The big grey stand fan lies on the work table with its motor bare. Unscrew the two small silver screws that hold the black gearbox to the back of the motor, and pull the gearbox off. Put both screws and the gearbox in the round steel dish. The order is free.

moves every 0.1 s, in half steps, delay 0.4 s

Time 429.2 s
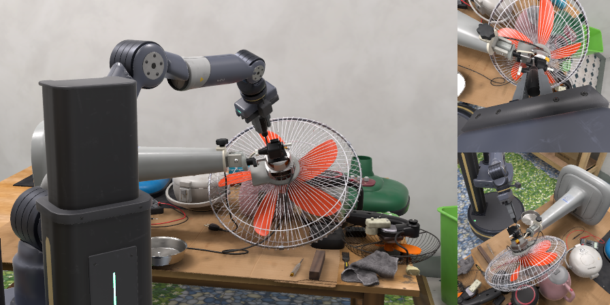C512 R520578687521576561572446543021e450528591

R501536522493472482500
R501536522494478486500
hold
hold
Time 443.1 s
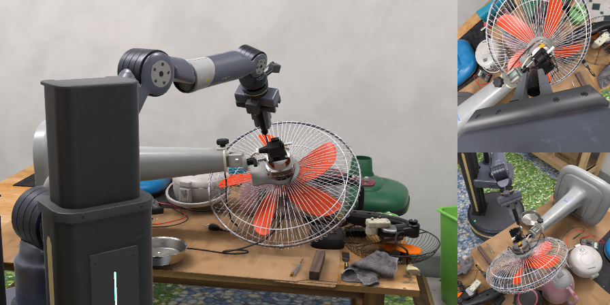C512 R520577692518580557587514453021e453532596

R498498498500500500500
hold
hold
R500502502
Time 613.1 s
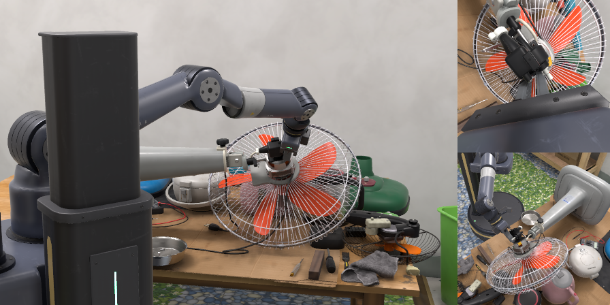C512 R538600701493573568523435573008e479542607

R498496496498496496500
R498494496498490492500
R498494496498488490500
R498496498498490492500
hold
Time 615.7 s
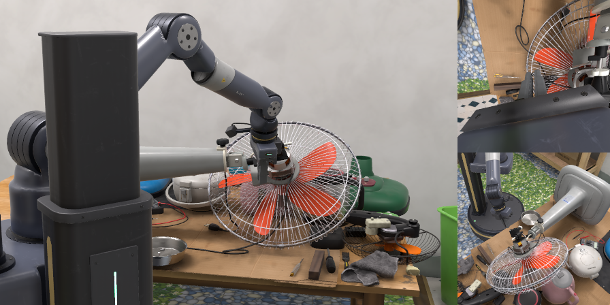C512 R514614672499596528477473594007e463512606

R396534509488492506500
R398536507488490504500
R396538505488488502500
R400540501490488500500
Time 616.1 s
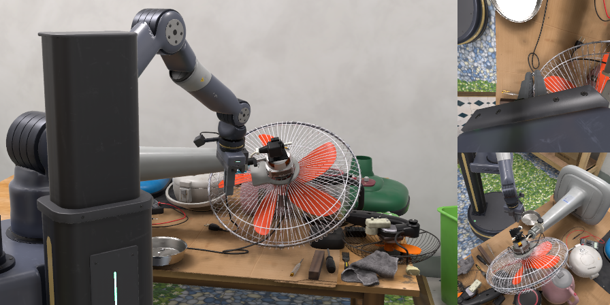C512 R491622673494599515468484594007e455512612

R402542499492484496500
R406546497494480492500
R412552491496476490500
R424560487498474488500
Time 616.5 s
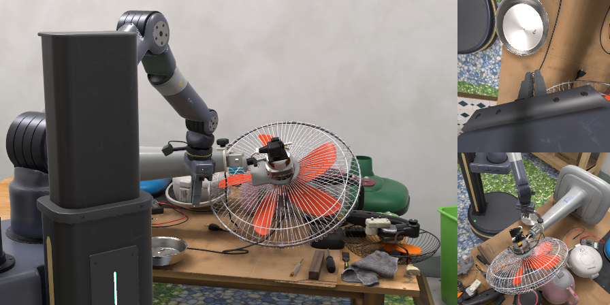C512 R468631675491600505461492592007e445513619

R456568491500482492500
R484576495
R500566498
R502548500
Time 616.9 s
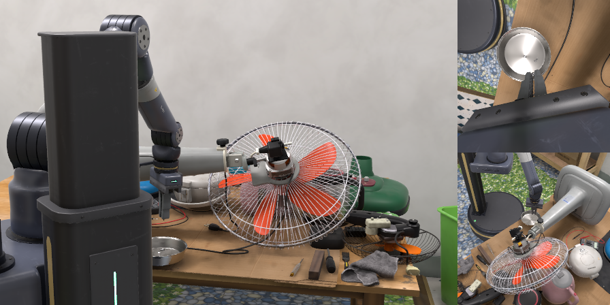C512 R449642673498600500447499585007e434517626

R500522500
R500506498
hold
R500498498
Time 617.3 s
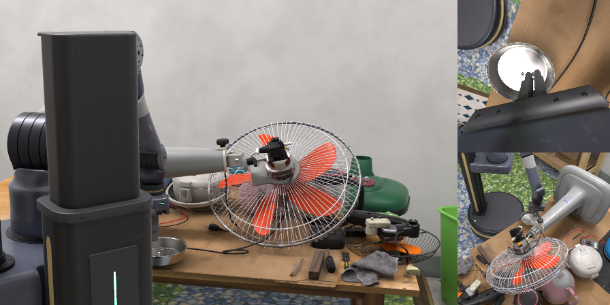C512 R445657673500600500442500582007e433527631

hold
hold
R500500500
R500506500
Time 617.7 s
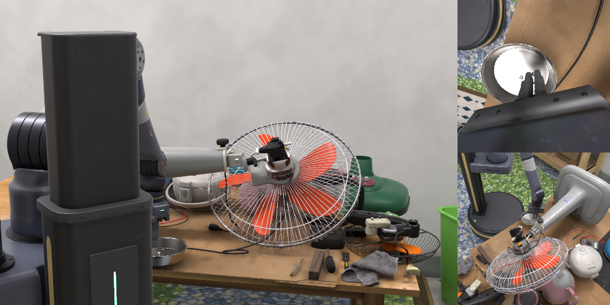C512 R445659673500600500442500582007e433528631

R500510498
R500510498
R500510498
R500510500
R500510500
R500498500
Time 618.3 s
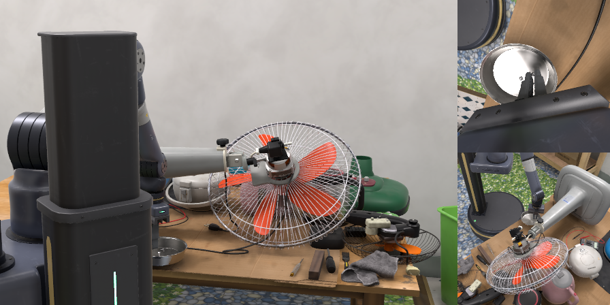C512 R445661673500600500442500582007e434530632

hold
hold
hold
hold
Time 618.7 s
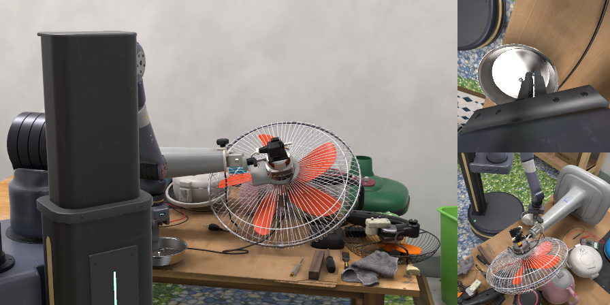C512 R445662673500600500442500582007e434530632

hold
R498498498500500500510
R498500498500500500509
hold
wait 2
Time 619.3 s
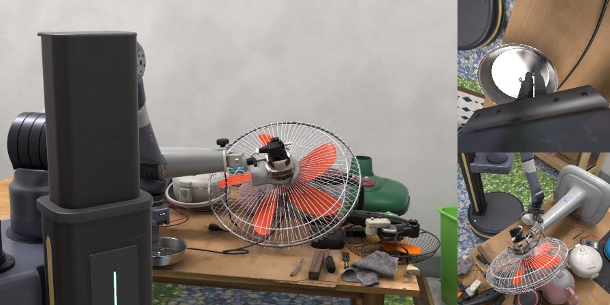C512 R445662673500600500442500582007e434530632

hold
R500482500
R502464500
R504446500
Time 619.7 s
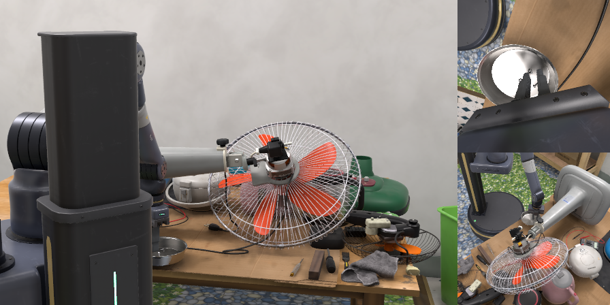C512 R445662673500600500442500582016e434530632

R512434500502502500504
R538428505506510502500
R566430510512516502512
R578430513514518502500
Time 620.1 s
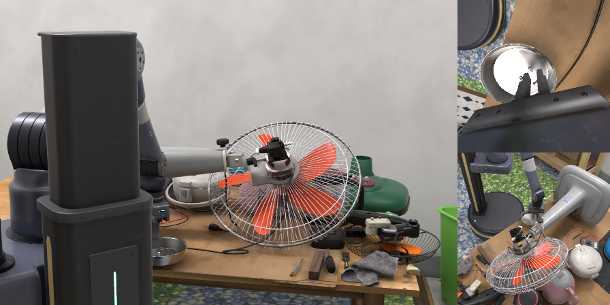C512 R445657673500600500442500582016e433525630

R576426511514518502510
R572424508514518502500
R572422506516518503510
R570424506516516503500
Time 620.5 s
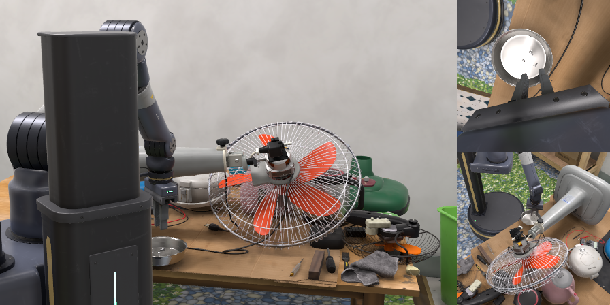C512 R455642675499600506449494586029e439515623

R572420504518516501511
R570422504518518501500
R568422502518518501511
R570422504520516501500
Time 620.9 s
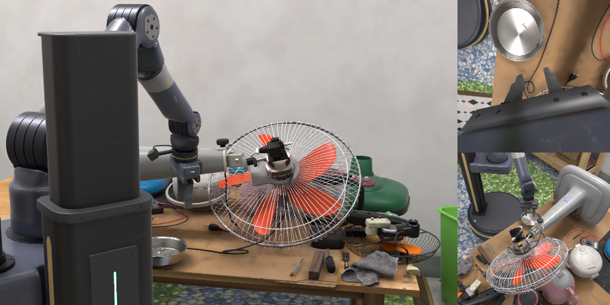C512 R471626676498598517461483591048e446506613

R570422504520514499505
R574424506520514497500
R574426508522514497500
R578428515524514497500
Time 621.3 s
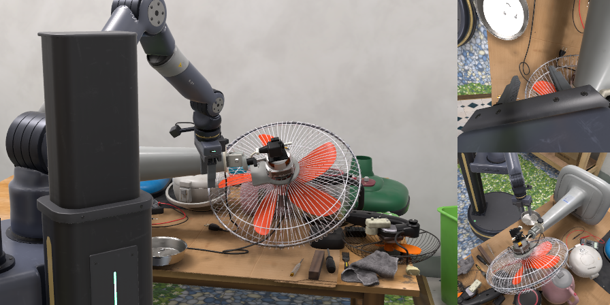C512 R486608677501595531473470592068e450499604

R583432519524514495500
R589442527524514493500
R587458535524512491500
R571486542518508493500
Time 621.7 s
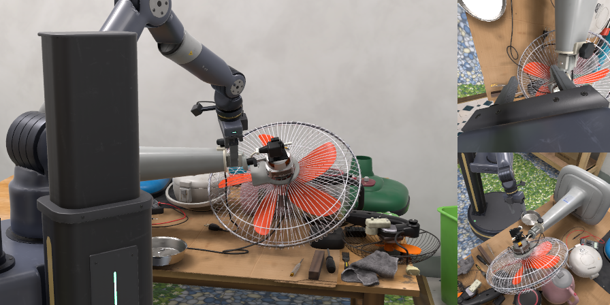C512 R503592679506589546482456588072e453496597

R551510544512506494500
R527524535
R511522522504500498500
R502510510
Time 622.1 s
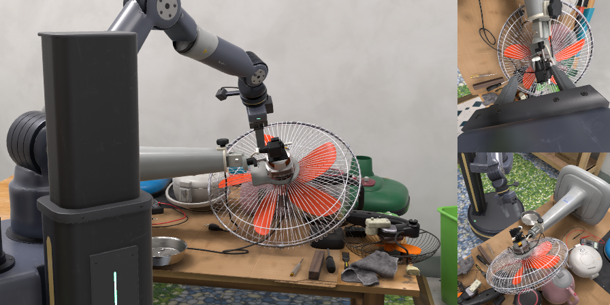C512 R521581686515579559488442580072e459501598

hold
hold
hold
hold
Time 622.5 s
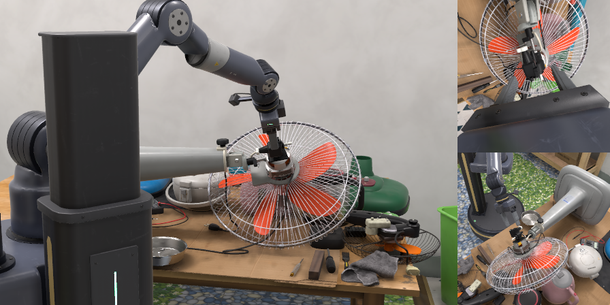C512 R527586693517576562488439578072e463507601

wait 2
R502512510498502500500
R503526522
R505538530498502500500
R507536530
R505532526
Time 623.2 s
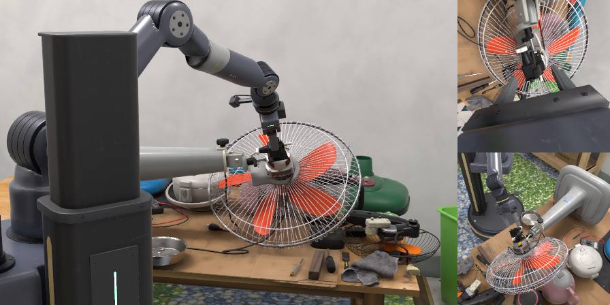C512 R527586693517576562488439578072e463508602

R503522516
R502510508
R500500502500500500500
hold
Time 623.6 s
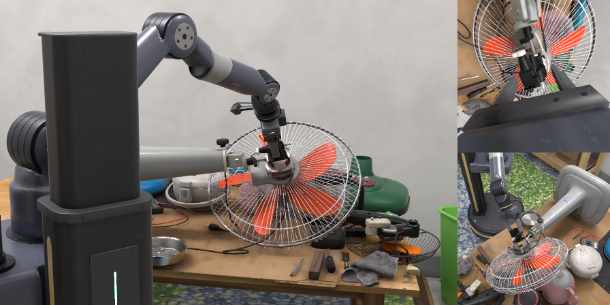C512 R529594699518577561489440579072e465516608

hold
R498498498500500500460
R498498498500500500460
R498498498500500500460
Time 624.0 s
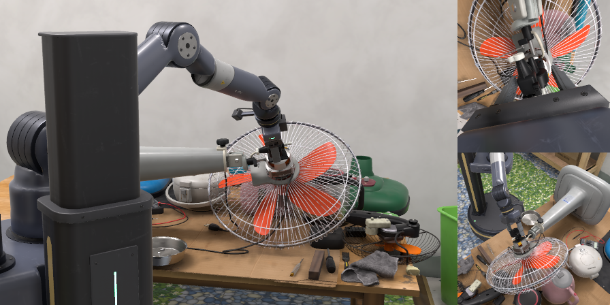C512 R529596701518577561489440579072e466518609

R500498498500500500460
R500500498500500500460
R500500498500500500490
R500500498500500500490
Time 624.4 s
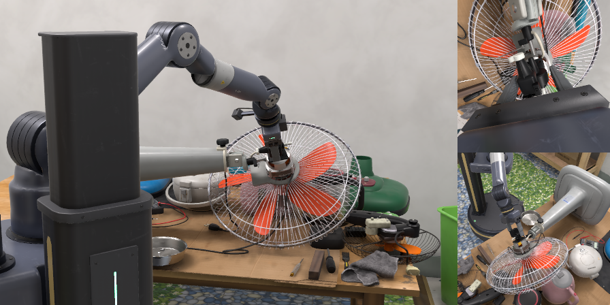C512 R529596701518577561489440579057e466518608

R500500498500500500490
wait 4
R498498496
R498496494
R498492492
R498490490
R496486488
